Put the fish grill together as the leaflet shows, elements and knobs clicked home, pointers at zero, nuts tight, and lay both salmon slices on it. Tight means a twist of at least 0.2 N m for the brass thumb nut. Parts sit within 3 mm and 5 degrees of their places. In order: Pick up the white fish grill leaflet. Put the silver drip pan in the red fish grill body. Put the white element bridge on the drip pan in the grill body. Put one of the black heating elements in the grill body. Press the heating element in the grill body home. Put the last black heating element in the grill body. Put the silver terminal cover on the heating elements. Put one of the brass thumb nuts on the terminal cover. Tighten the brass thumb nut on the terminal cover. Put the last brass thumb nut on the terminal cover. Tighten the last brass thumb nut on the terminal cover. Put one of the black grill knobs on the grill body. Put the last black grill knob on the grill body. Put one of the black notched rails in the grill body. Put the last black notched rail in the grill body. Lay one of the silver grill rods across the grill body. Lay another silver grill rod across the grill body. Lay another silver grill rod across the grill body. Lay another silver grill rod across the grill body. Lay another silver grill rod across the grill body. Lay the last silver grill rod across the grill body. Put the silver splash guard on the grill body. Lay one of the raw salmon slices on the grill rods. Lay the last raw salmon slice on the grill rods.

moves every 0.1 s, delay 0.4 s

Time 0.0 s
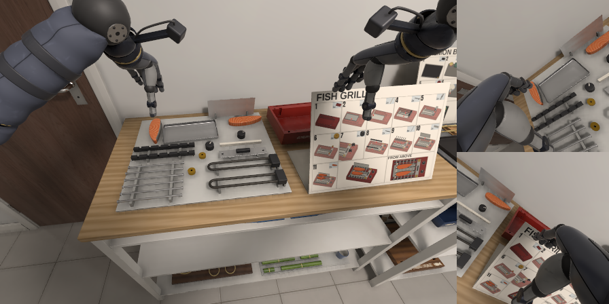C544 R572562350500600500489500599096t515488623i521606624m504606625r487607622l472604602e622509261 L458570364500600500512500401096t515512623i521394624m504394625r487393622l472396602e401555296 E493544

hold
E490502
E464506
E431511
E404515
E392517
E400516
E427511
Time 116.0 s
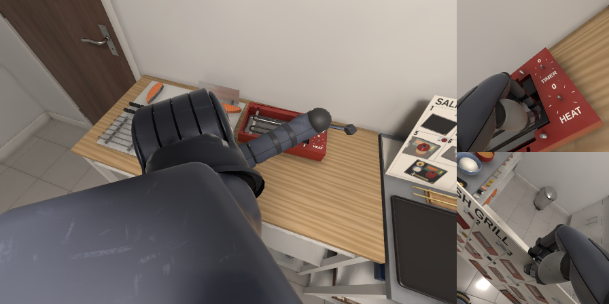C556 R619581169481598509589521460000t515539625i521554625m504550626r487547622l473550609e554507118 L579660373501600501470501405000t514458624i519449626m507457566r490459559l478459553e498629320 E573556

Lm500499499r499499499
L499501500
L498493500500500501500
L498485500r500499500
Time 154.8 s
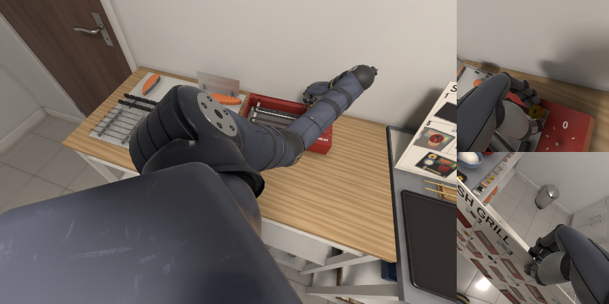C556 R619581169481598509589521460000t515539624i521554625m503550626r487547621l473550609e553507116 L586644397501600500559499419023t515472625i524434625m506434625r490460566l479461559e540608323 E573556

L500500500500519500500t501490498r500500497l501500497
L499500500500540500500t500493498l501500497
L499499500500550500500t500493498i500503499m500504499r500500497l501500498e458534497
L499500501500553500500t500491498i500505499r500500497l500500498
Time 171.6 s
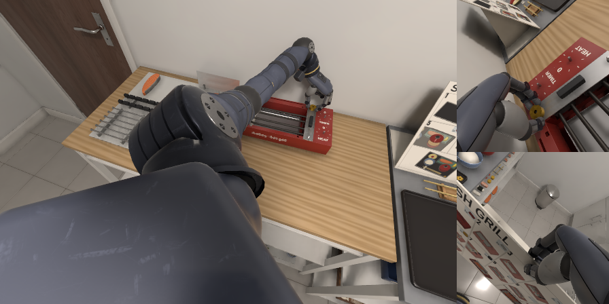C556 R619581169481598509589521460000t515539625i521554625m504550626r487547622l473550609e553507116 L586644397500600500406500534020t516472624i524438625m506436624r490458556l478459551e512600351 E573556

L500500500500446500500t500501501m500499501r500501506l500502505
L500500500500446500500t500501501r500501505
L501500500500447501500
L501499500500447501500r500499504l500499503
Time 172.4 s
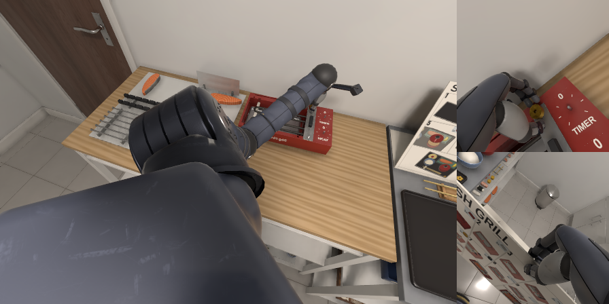C556 R619581169481598508589521460000t515539625i521554625m504550626r487547622l473550609e553507116 L586644397501600499467500406029t515475624i524431625m506431625r490460561l478461556e513619331 E573556

L500499499500457501500t500495500i500505500m500505500
L500498498500477501500t500500499i499505500m500505500
Lt500501500i500505500m500501500
Lt501493498i499503499m500504498
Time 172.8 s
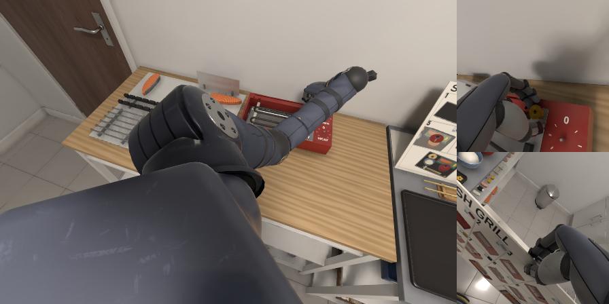C556 R619581169481598508589521460000t515539625i521554625m504550626r487547622l473550609e553507116 L586644397501600500546499411028t515475624i524432625m506432625r490459565l479461559e534611326 E573556

Lt502483496i499505498m500506497r500500497l500500498
Rm501495498r501499499 Lt502484496
Lt501484495i499507497m500506497r500500497l501500497
Lm499507497r500500497
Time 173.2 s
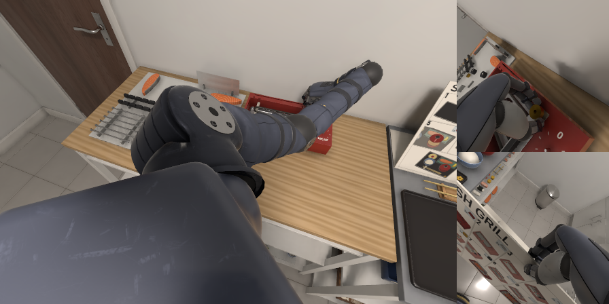C556 R619581169481598508589521460000t515539625i521554625m504550626r487547622l473550609e553507116 L586644397500600501577500436021t515473624i524437626m506437626r491460566l479461559e544601327 E573556

Lm499508497l501499497
Lt502485496i498508498r500500497
Lt502484495r499500497l500500498
Rt499515494i500493497r500498499 Li498509498l500500498
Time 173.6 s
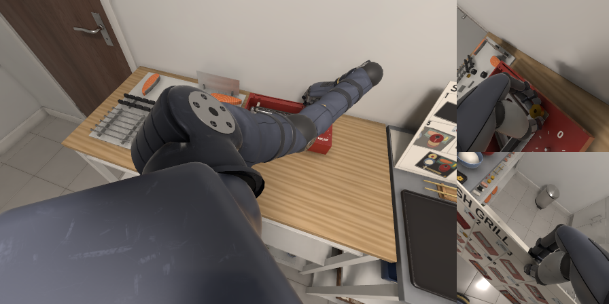C556 R619581169481598509589521460000t515539625i521554625m505550626r487547622l473550609e553507116 L586644397500600501577500436018t515470624i524437625m507437625r491460563l479461557e544601328 E573556

Lt502483495i498509497r500499498l500500498
Lm500508497r500499498l500499498
L499499500t502482495i499510497
Lt502482494r500499499l500499499
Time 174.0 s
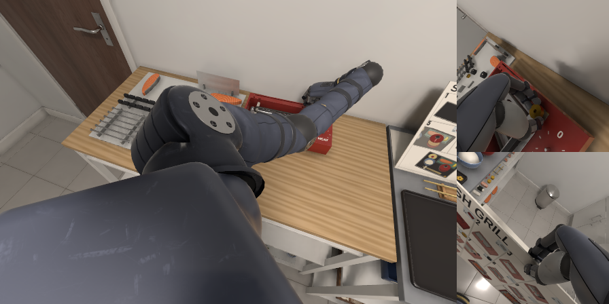C556 R619581169481598508589521460000t515539625i521554625m505550627r488547622l473550609e553507116 L586644397500600500577500436018t515470624i524437625m506437625r491460560l479460554e544601327 E573556

Lt502481494m500509496l500499499
Lr500499499
hold
L499499501500501500500
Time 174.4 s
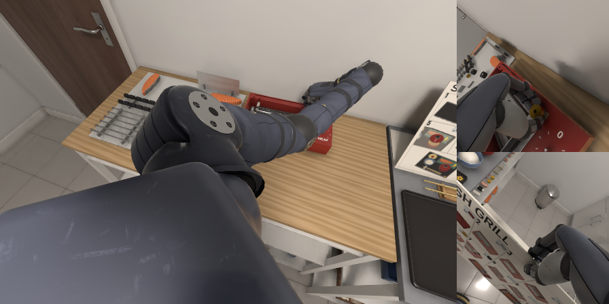C556 R619581169481598508589521460000t515539624i522554625m505550627r487547622l473550609e553507116 L586644397500600500577500436018t514470624i524437625m506438625r490459557l479460552e544601327 E573556

L499499501500514500500r499498499
L499499500500531500500t503480493
L499499500500540500500t503479492i497510496
L499499501500542500500t502479493
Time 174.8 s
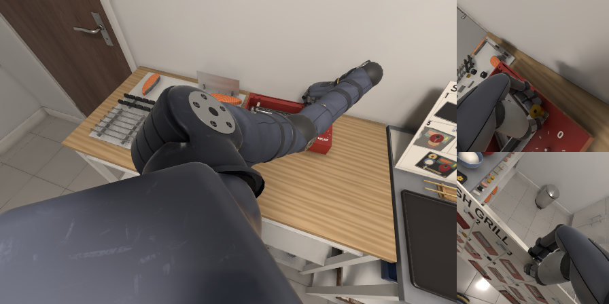C556 R619581169481598508589521460000t515539624i522554625m505550626r487547622l473550609e553507116 L586644397500600500577500436017t514470624i525437625m506438625r490458556l478459551e544601327 E573556

L499499501500542500500i498511496e461522504
L499498501500541500500
L500498500500527499500
L500498500500510499500
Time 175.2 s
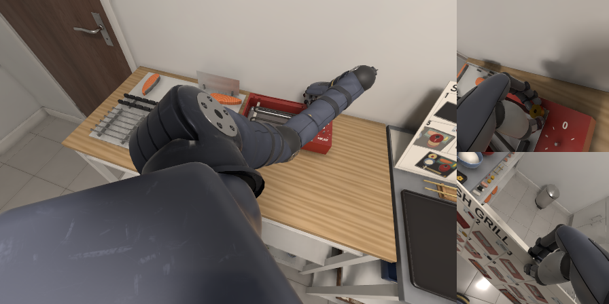C556 R619581169481598509589521460000t515539624i522554625m505550626r487547622l473550609e553507116 L586644397500600500547500412017t516470624i524437625m506438625r490457556l478459551e535611325 E573556

Lt499481494i498510497m500508497
Lt499486496i498508498m500505498
Rt500514495 L500498501500501500500t499484495i498509497m500506497
L499499501500515500500t500481494i498510497m500508497
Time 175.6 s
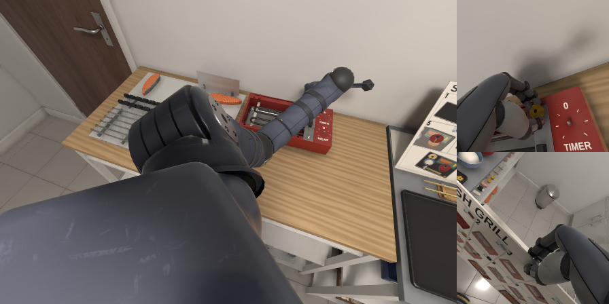C556 R619581169481598508589521460000t515539624i522554625m505550626r487547622l473550609e553507116 L586644397499600500494500400017t516469624i524437625m506438625r490457556l478459551e521618327 E573556

L499499500500531499500t500479492i498511496m500509496
L499499500500540499500
L499499500500542500500
L500499500500542500500t499480493
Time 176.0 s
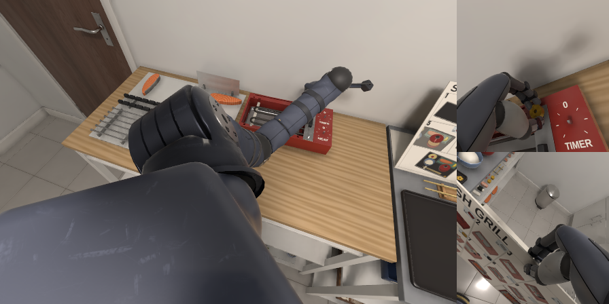C556 R619581169481598509589521460000t515539624i522554625m505550626r487547622l473550609e553507116 L586644397499600500492500400018t516470624i524437625m506438625r490457556l478459551e520618327 E573556

L500499500500541499500
L500498500500528499500
L500498500500511499500
hold
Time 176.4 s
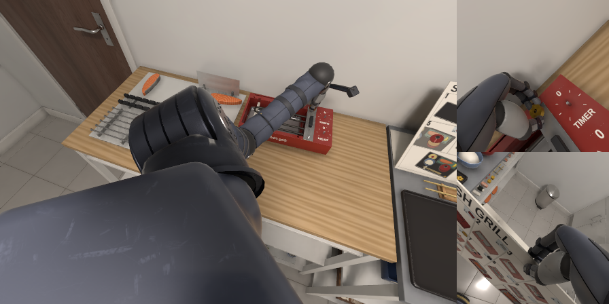C556 R619581169481598508589521460000t516539624i522554625m505550626r487547621l473550609e554507116 L586644397499600500441500419017t517469624i524437625m506438625r490457556l478459551e509619333 E573556

Lt495480493i498512496m500507497
L501498499500501500500
L501498499499512500500
L500498499499526500500
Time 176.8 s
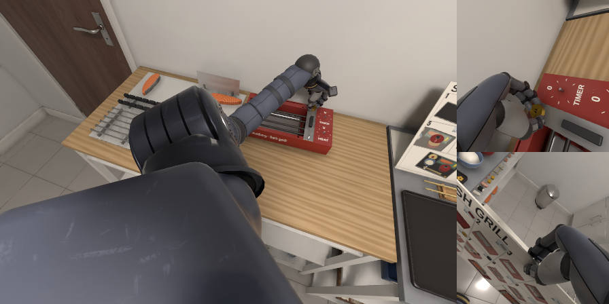C556 R619581169481598508589521460000t516539624i522554625m505550626r487547621l473550609e553507116 L586644397500600501414500449016t518469624i524437625m506439625r490457556l478459551e504615338 E573556

L500498499500533500500t494480493
L501498499500534500500
L501498498500534500500
L500498498500534499500
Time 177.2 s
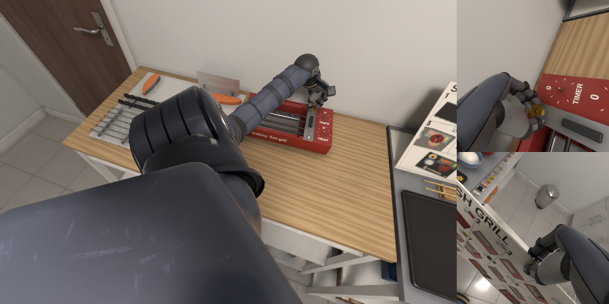C556 R619581169481598508589521460000t516539624i522554625m505550626r487547621l473550609e553507116 L586644397499600500410500455016t518469624i524437625m506439625r490457556l478459551e503614340 E573556

L500498498499524499500t492480493m501506497
hold
Lt490479492i499510497
hold
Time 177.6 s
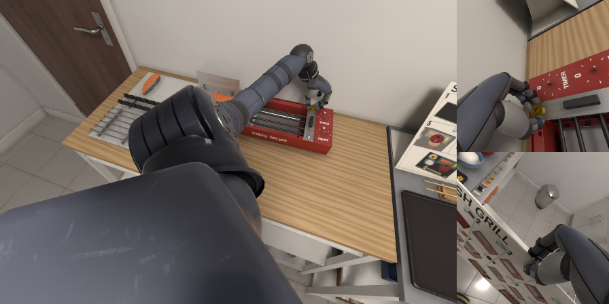C556 R619581169481598508589521460000t516539624i522554625m505550626r487547621l473550609e553507116 L586644397499600501400499504016t518469624i524436625m505440625r490457556l478459551e506606347 E573556

Lt492482494i499508498m500506498
L500499500501497500500t496493498i499504499m500503499
L500499500501492500500t500501500i499500500m500500499
L500500500500483500500t500502500i500498500m500498500
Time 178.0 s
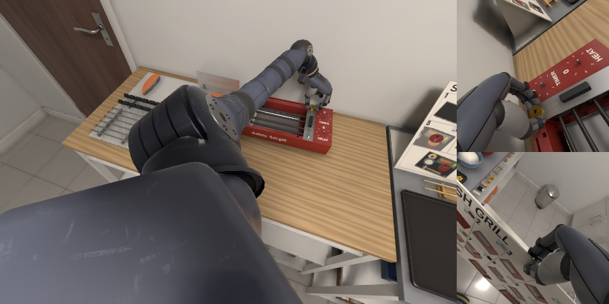C556 R619581169481598509589521460000t516539624i522554625m505550626r487547621l473550609e553507116 L586644397500600500403500524017t519470624i523438625m506439625r490457556l478459551e509602350 E573556

L500500500500475500500t500503500i500497500m500497500
L499500500500471500500t500503500i500496500m500496500
L499500500500470500500t499503500i500496500m500495500r500502504l500500502
L500500499500470500500t497502500m500496500r500501504l500501503
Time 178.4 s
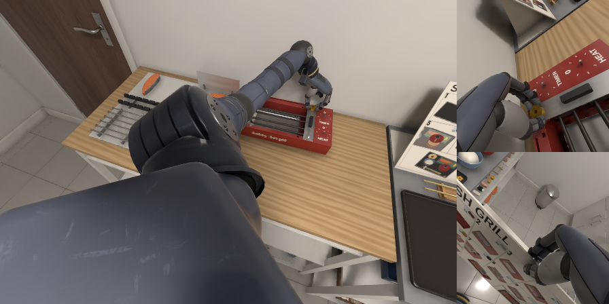C556 R619581169481598509589521460000t516539624i522554625m505550626r487547621l473550609e553507116 L586644397500600501402500518019t519471624i523437625m506438625r490457556l478459551e508604349 E573556

L500500499500470500500i500498500r500502507l501502506e502514485
L500500500500470500500r500500504
L500501500500470500500t499500500r500500503l500500503
L500501500500470501500t499500500r500500502l500500502
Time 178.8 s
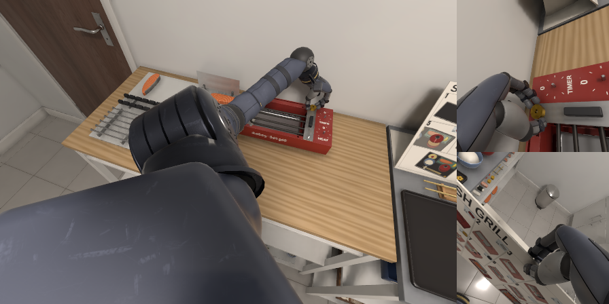C556 R619581169481598508589521460000t516539624i522554625m505550626r487547621l473550609e554507116 L586644397500600500404500471028t518475624i523433625m506433625r490458558l478459552e502612343 E573556

Rm500494496r501498499 L500500500500470501500t499497500i500502500m500502500r500501503l500501503
L500500500500470500500t499495500i500504500m500505500
L500500499500471500500t500495500i500504500
L500500499500481501500t500495500i500504500m500505500
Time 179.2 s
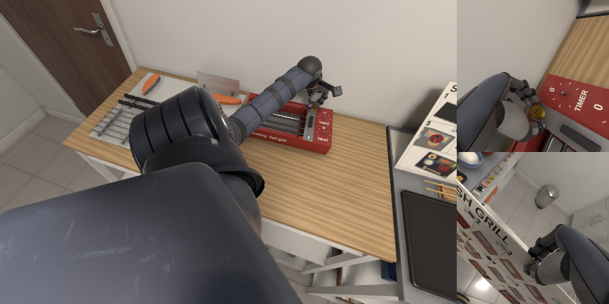C556 R619581169481598508589521460000t516539624i522554625m505550626r487547621l473550609e553507116 L586644397500600500428500431030t516476624i523431625m506431625r490459563l478460557e505617336 E573556

L500500500500493501500t500500499i500504500m500505500
Lt500501500i500505500m500499500
L500500500t501492498i500502499m500502499l501499499
Lt502482495i499505498m500506497r500500498l501499498
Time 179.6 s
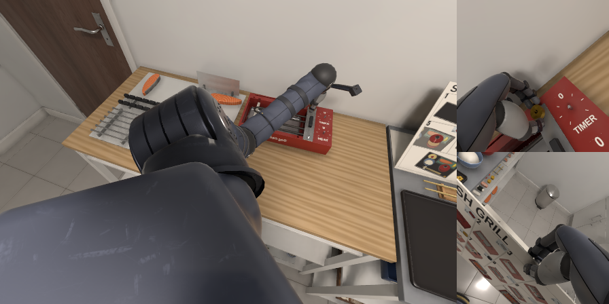C556 R619581169481598508589521460000t516539624i522554625m505550626r488547621l473550609e553507116 L586644397500600500460500408022t515472625i523435625m506435625r490460566l478461560e511619332 E573556

Lt502479494i499507497m500508497r500500497l501500497
L500500500t502483495i499507498m500506497l501500497
L501501500r500500497
Lm499507497r500500497l501500498
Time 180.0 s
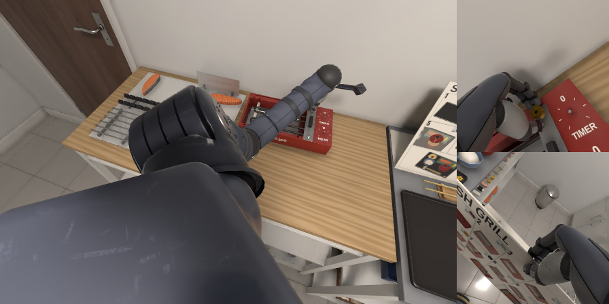C556 R619581169481598508589521460000t516539624i522554625m505550626r488546621l473550609e553507116 L586644397500600500466500406020t515472624i524437626m506437625r490460566l478461560e513619331 E573556

Lt502481494i499508497m499508497l500500498
Lt503479493i498510497r500500497l500500498
Lt503478493m500509497l500500498
L500500500500504500500t504478492r500499497l500499498
